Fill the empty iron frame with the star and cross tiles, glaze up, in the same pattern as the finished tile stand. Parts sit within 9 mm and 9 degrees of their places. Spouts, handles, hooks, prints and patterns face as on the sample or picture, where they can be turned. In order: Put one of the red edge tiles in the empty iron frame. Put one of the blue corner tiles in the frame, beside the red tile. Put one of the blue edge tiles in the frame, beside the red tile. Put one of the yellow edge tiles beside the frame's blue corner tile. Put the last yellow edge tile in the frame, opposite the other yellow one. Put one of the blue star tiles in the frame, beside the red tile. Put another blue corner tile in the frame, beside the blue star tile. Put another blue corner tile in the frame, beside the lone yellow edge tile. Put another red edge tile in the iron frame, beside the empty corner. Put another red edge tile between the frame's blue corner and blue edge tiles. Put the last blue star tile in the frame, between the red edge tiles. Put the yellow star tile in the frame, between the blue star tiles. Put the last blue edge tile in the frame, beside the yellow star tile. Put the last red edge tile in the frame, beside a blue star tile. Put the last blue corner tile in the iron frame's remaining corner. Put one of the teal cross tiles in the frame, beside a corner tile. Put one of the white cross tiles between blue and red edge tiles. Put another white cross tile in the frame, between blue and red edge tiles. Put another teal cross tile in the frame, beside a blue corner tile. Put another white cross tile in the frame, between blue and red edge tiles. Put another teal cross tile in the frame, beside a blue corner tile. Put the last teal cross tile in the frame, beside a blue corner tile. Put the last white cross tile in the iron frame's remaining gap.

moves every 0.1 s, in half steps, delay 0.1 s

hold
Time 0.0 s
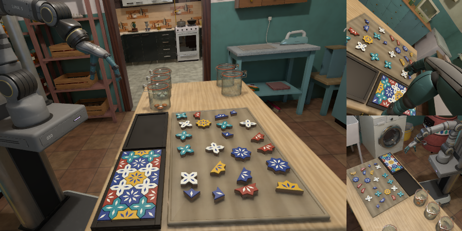C526 R442538410500600500595500469080t513490603i518589604m503590605e343480441

Rm500499500
Ri498500500m500484499
Ri496500500m500463488
Ri496500500m501454468
Ri497500500m502466463
hold
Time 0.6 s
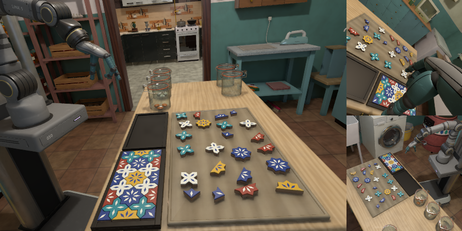C526 R442538410500600500595500469064t513490603i514589604m504545584e343480441

hold
Rm500499494
hold
B504498503
B513494510
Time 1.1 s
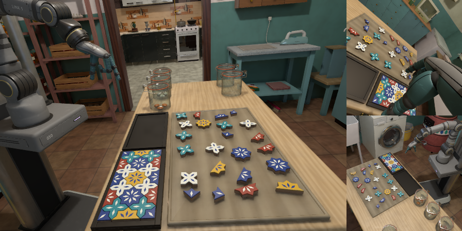C526 R442538410500600500595500469060t513489603i513589604m505537563e343480441

B525489521
R505502495 B537484531
B547480538
B555477544
B559475547
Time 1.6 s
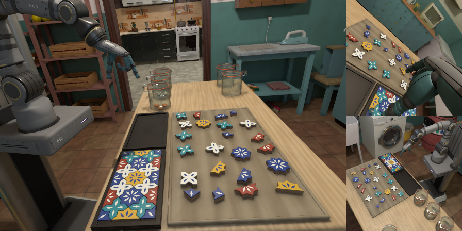C526 R460538409500600500598500479060t513489603i513589604m505537563e356480432

B559475548
B555477545
B549480541
B541483533
B530487524
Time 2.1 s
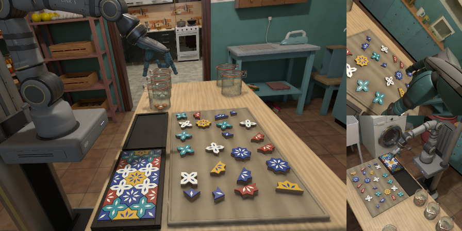C526 R489538411500600500600500495060t513489603i513589604m505537563e383480416

B517492514
hold
hold
hold
hold
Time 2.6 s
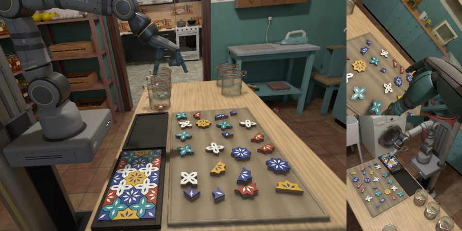C526 R494538412500600500600500498060t513489603i513589604m505537563e391480413

hold
R508506490t500505501i500496501
R514516481500498500500t500510501i500490501
R527530462500496500500t500513501i500487501
R538542445500494500500t500505501i500495501m500500499
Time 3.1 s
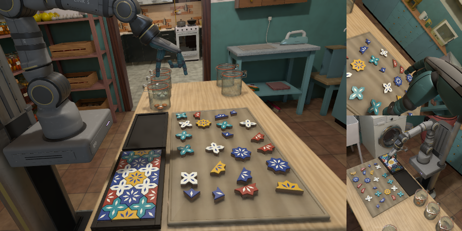C526 R497541409500600500600500499046t513499605i513579605m505537563e394480413

R549554431500492500500t500517500i500484500m500500498
R558562423500492498500t500504500i500497500m501500500
R559566419500492498500t500501499m500500501
R558568417500492498500m500500501
R558568417500492498500
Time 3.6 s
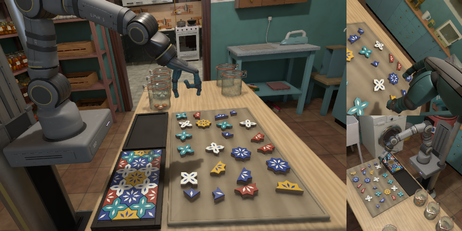C526 R509555392500600500600500506037t513506605i513573606m505537563e413483411

R558568417500492498500
R559568419500492498500
R559568419500490498500
R559568420500490498500
R557568421500492498500
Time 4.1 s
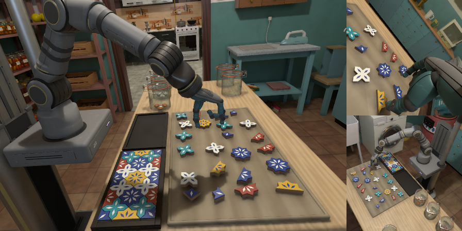C526 R521569375501600500599499512038t513505604i513574606m505537563e429492403

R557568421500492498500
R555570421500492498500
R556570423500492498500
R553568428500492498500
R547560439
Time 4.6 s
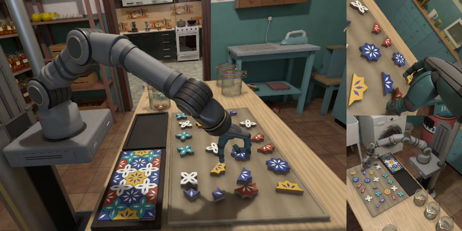C526 R534585356501600500598499519038t513505604i513574606m505537563e444512389

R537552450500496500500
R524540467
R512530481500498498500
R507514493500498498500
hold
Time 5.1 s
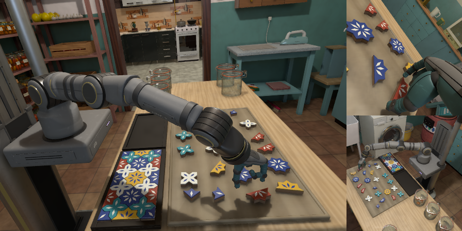C526 R540596347501600501598499522038t513505604i513574606m505537563e449541380

hold
hold
hold
R500486500
R500474500
R500466500
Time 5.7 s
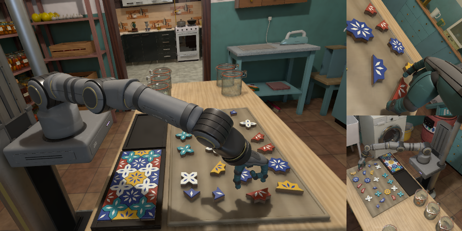C526 R541595347501600501598499522038t513505604i513574606m505537563e449542380

R500470500
R500482500
R500492500
hold
hold
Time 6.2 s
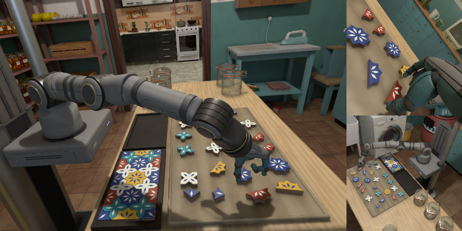C526 R541590347501600501598499522038t513505604i513574606m505537563e449540380

hold
B500494500
B500484500
B500472500
B500461500
B500451500
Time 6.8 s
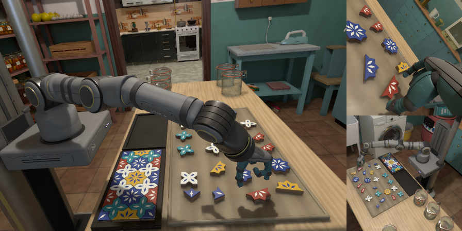C526 R541590341501600500598499522038t513505604i513574606m505537563e449540374

B500443500
B500437500
B500433500
B500431500
B500432500
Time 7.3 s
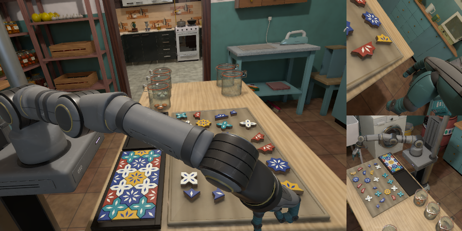C526 R540590311501600501598499522038t513505604i513574606m505537563e449540344

B501435500
B501439500
B500446500
B500454500
B500464499
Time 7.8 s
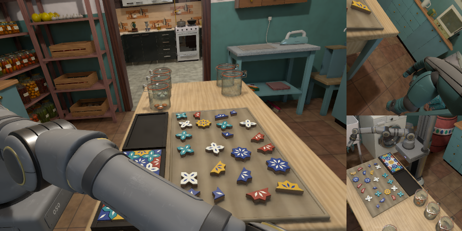C526 R540591278501600501598499522038t513505604i513574606m505537563e448540311

B500475500
B500487500
hold
hold
hold
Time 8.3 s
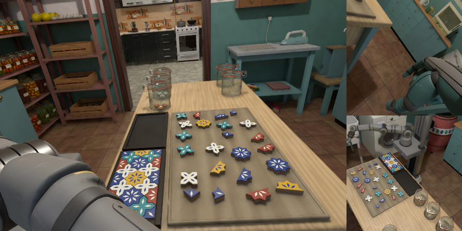C526 R540590266501600501598499522038t513505604i513574606m505537563e448540299

hold
R500498500
R502494510
R503490526
R505488552
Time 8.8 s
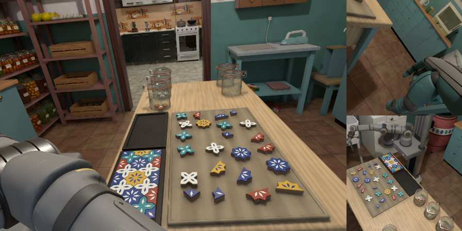C526 R540590267501600501598499522038t513505604i513574606m505537563e448539300

R504488579
R507492603500498500500
R508496617
R508502621
R509504623
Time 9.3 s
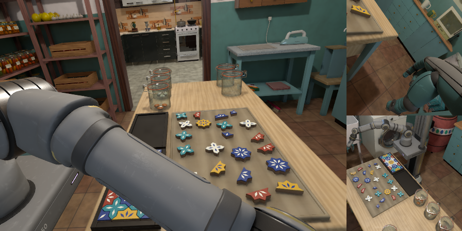C526 R541588285502600501597498523038t513505604i513574606m505537563e448521310

R509506623500498500500
R509508623
R508510621
R508510621
R510514618
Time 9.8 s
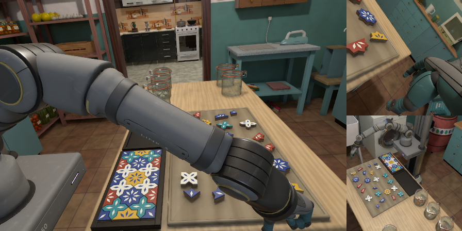C526 R544590314502600500597498523038t513505604i513574606m505537563e448513323

R509516613500498500500
R508518598
R506518580
R503518555
R502518530
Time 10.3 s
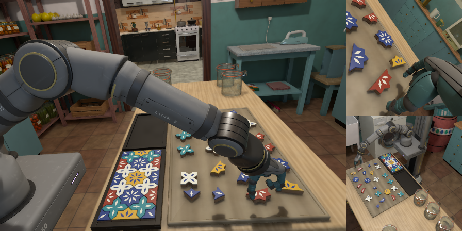C526 R546594338502600500597498524038t513505604i513574606m505537563e450514335

R500510512
R501504504
hold
hold
hold
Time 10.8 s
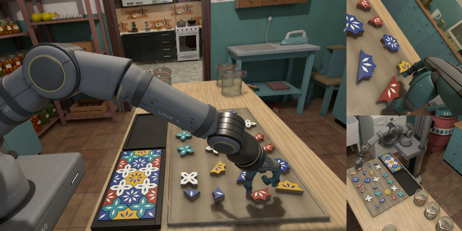C526 R546596343502600500597498524038t513505604i513574606m505537563e450515338

hold
hold
R499498496
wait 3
R500508500
R500516500
R500524500
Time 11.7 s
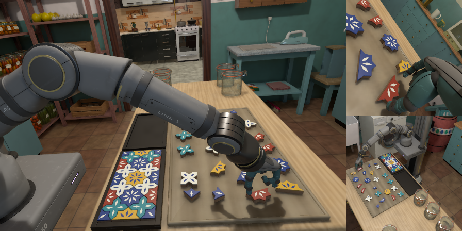C526 R546596342502600500597498524038t513505604i513574606m505537563e450515337

R500526500e507514503
R500524500e507514503
R500518500e505510503
hold
hold
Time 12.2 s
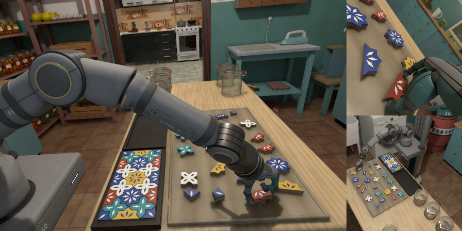C526 R546602343502600500597498524038t513505604i513574606m505537563e452518337

hold
Rt500504500i500498500
Rt500506500i500496500
Rt500506500
Rt500505500i500496500
Rt500504500i500496500
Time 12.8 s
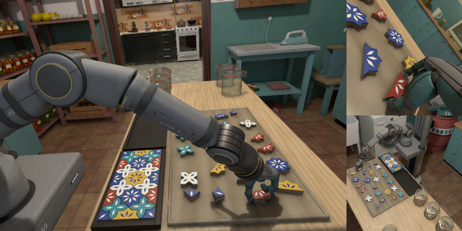C526 R546602343502600500597498524031t513510604i513570606m505537563e452518338

Rt500503500i500496500
Rt500499500i500499500
Rt500504500i500496500m500500499
Rt500508499i500492499m500500497
Rt501511499i501490499
Ri501490499m500500497
R500490498t501512498i501488498m500500497
R500480498
R500466500m500500497
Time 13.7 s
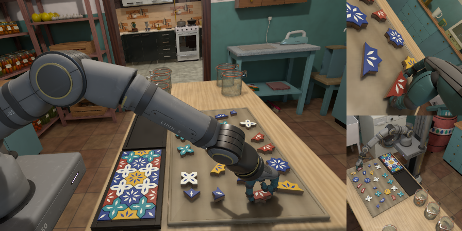C526 R546601342502600500597498524026t513513604i513567605m505537558e451518338

R495458503500498500500
R472460524500488500500
R446468546500478500500i501489499m500500498
R421478565500470500500
R409486576500464502500
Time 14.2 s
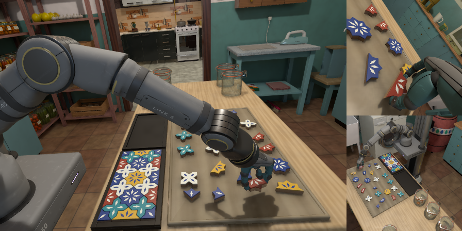C526 R542594346502600500595498530026t513513604i513567605m505537555e448511338

R404492579500462502500m500501498
R402494581500460502500
R402496581500462500500
R402498581500462500500
R402500581500462502500
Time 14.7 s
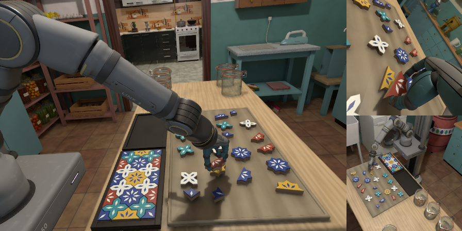C526 R520592365502600500582498557027t513513604i513567605m505538553e438499334

R402500581500460502500
R404500581502460502500e476482503
R404500581502462502500e479484506
R402502581500462502500
R404502581500462500500
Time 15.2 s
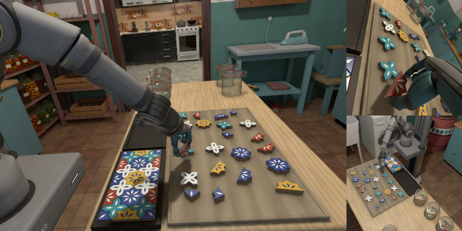C526 R498592384501600501561498579027t513513604i513567605m505538553e432493334

R404502581500462500500
R404502581500462502500
R404504581500462502500
R404506581500462502500
R406506578502462502500
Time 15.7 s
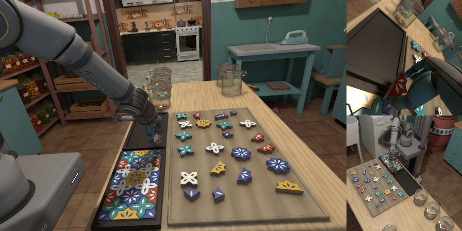C526 R475593403501600501534499594027t513513604i513567605m505538553e430492337

R407506576502464500500
R420508567500468500500
R434510556500474500500
R453510540500480502500
R470508524500488502500
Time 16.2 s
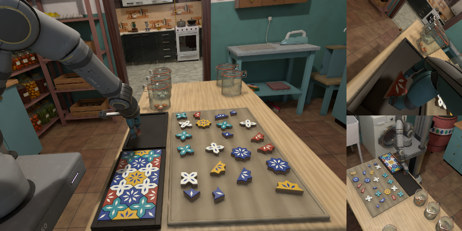C526 R455595421501600501508499600027t513513604i513567605m505538553e430493344

R484504511
R495500503502498500500
R500500498
hold
hold
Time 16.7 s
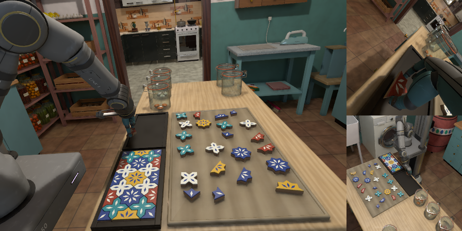C526 R451597424500600502502498600027t513513604i513567605m505538553e432495346

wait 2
R502502498
R502508498t500511499
R502514498
R502518498
R500518498
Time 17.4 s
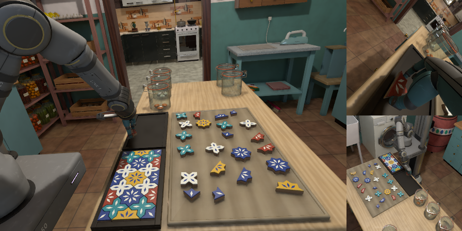C526 R451598424500600502502498600027t513513604i513567605m505538553e433496346

R500514498500502500500
R498506498
R496502499
hold
hold
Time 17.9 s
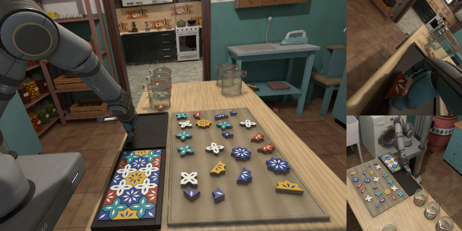C526 R451601424500600502503498600027t512513604i513567605m505538553e436498346

R498498498
hold
hold
Rt501506500i501494500
Rt501500500i500499500
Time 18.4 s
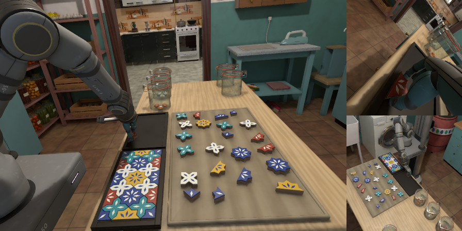C526 R451601424500600502503498600027t512512605i512567605m505538553e436498346

Rt500499500i500501500
Rt500499500i500502500
Rt500498500i500502500
Rt500497500i500503500
Rt500496500i500503500
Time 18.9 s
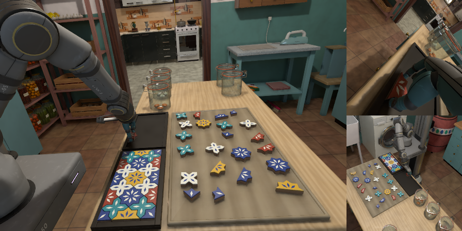C526 R451601424500600502503498600031t511510605i512569606m505538553e436498346

Rt501497500m500499504
Rm500500505
Rm500500505
R500492498m500500505
R500482498m500500504
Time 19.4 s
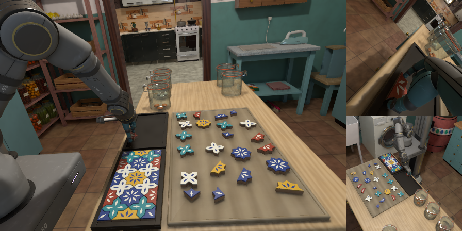C526 R451601424500600502503498600035t512507605i512572606m505537558e436498346

R500470498m500499504
R502466498
R500472498m500500501
R500484498
hold
